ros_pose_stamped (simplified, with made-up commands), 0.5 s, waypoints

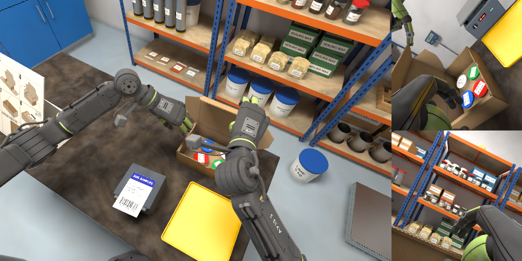R 587 -100 264, 68 21 -71, 73 -7 68, 42, tips 15 18 124, 23 75 125, 6 75 125, -10 40 66, -21 39 59. L 556 73 123, 26 -12 -96, -7 99 -14, 36, tips 15 -22 125, 24 -72 126, 7 -72 125, -10 -40 67, -21 -40 60. Base. Camera 182 -128 702, 55 20 -81, 43 -90 7
right_pose: {position: {x: 0.5874, y: -0.1001, z: 0.2644}, orientation: {x: 0.649, y: 0.657, z: 0.339, w: 0.180}}
right_gripper: {position: 0.0423}
right_thumb: {thumb_x: 0.0150, thumb_y: 0.0181, thumb_z: 0.1242}
right_index: {index_x: 0.0234, index_y: 0.0752, index_z: 0.1252}
right_middle: {middle_x: 0.0058, middle_y: 0.0754, middle_z: 0.1251}
right_ring: {ring_x: -0.0099, ring_y: 0.0404, ring_z: 0.0662}
right_little: {little_x: -0.0213, little_y: 0.0390, little_z: 0.0594}
left_pose: {position: {x: 0.5562, y: 0.0727, z: 0.1228}, orientation: {x: -0.045, y: 0.989, z: -0.065, w: 0.126}}
left_gripper: {position: 0.0355}
left_thumb: {thumb_x: 0.0145, thumb_y: -0.0218, thumb_z: 0.1246}
left_index: {index_x: 0.0239, index_y: -0.0722, index_z: 0.1257}
left_middle: {middle_x: 0.0066, middle_y: -0.0723, middle_z: 0.1251}
left_ring: {ring_x: -0.0099, ring_y: -0.0400, ring_z: 0.0666}
left_little: {little_x: -0.0211, little_y: -0.0396, little_z: 0.0595}
base: {forward: 0.0000, left: 0.0000, turn_left: 0.000}

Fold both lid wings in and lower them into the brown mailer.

right_pose: {position: {x: 0.5851, y: -0.1914, z: 0.2424}, orientation: {x: 0.764, y: 0.569, z: 0.294, w: -0.076}}
right_thumb: {thumb_x: 0.0149, thumb_y: 0.0179, thumb_z: 0.1244}
right_middle: {middle_x: 0.0058, middle_y: 0.0757, middle_z: 0.1247}
right_little: {little_x: -0.0212, little_y: 0.0390, little_z: 0.0589}
left_pose: {position: {x: 0.5792, y: 0.0913, z: 0.1587}, orientation: {x: -0.298, y: 0.947, z: -0.116, w: -0.029}}
left_gripper: {position: 0.0416}
left_thumb: {thumb_x: 0.0146, thumb_y: -0.0187, thumb_z: 0.1246}
left_index: {index_x: 0.0239, index_y: -0.0750, index_z: 0.1256}
left_middle: {middle_x: 0.0066, middle_y: -0.0756, middle_z: 0.1250}
left_ring: {ring_x: -0.0099, ring_y: -0.0400, ring_z: 0.0668}
left_little: {little_x: -0.0209, little_y: -0.0396, little_z: 0.0595}
base: {forward: 0.0002, left: 0.0001, turn_left: 0.000}
